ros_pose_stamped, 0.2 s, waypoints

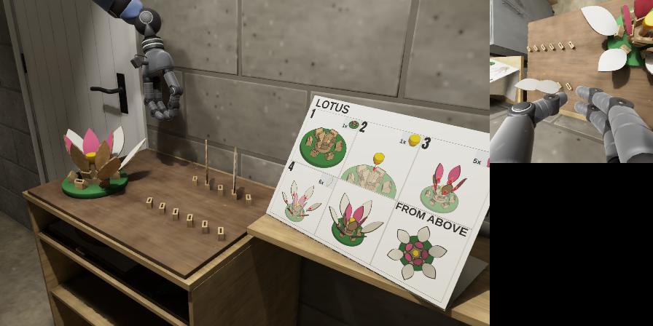R 330 -1044 214, -41 -14 -90, 70 59 -40, 13, tips 0 -19 177, 15 17 178, -15 17 178. Base. Camera -790 -1011 511, 90 -21 -38, -22 -98 1
pose: {position: {x: 0.3298, y: -1.0437, z: 0.2136}, orientation: {x: -0.424, y: -0.879, z: 0.154, w: 0.156}}
gripper: {position: 0.0132}
thumb: {thumb_x: 0.0000, thumb_y: -0.0187, thumb_z: 0.1767}
index: {index_x: 0.0152, index_y: 0.0171, index_z: 0.1777}
middle: {middle_x: -0.0152, middle_y: 0.0171, middle_z: 0.1778}
base: {forward: 0.0000, left: 0.0000, turn_left: 0.000}

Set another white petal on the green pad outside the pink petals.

pose: {position: {x: 0.2874, y: -1.0856, z: 0.2095}, orientation: {x: -0.290, y: -0.945, z: 0.077, w: 0.131}}
gripper: {position: 0.0131}
thumb: {thumb_x: 0.0000, thumb_y: -0.0184, thumb_z: 0.1769}
index: {index_x: 0.0152, index_y: 0.0164, index_z: 0.1778}
middle: {middle_x: -0.0152, middle_y: 0.0167, middle_z: 0.1779}
base: {forward: -0.0001, left: -0.0001, turn_left: -0.001}
